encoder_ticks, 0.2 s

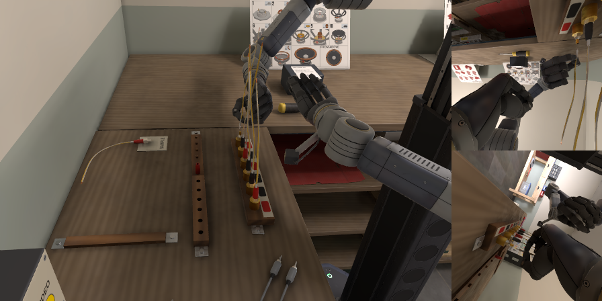R joints 98 80 -139 109 -16 49 -29, 309 -174 91, 75 58 -32, -61 79 -1, 0, tips 18 38 106, 19 52 108, 7 45 64, -10 43 58, -22 41 52. L joints -49 -24 -4 121 78 -39 138, 196 -151 196, 34 -82 46, 48 57 66, 0, tips 15 -41 123, 22 -51 126, 4 -50 125, -12 -51 122, -27 -53 109. Torso joints 626. Base. Camera 466 542 493, -14 -82 -56, -99 15 3
3167,2957,469,3290,1863,2604,1713,0,18,38,106,19,52,108,7,45,64,-10,43,58,-22,41,52,1489,1770,2003,3423,2933,1599,3620,0,15,-41,123,22,-51,126,4,-50,125,-12,-51,122,-27,-53,109,626,0,0,2048

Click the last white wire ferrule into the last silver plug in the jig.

3164,2956,470,3287,1864,2605,1716,0,18,41,104,20,49,106,7,44,67,-10,42,60,-21,40,54,1489,1770,2003,3422,2933,1599,3621,0,15,-44,123,21,-48,125,5,-49,124,-12,-51,122,-27,-53,109,626,0,0,2048
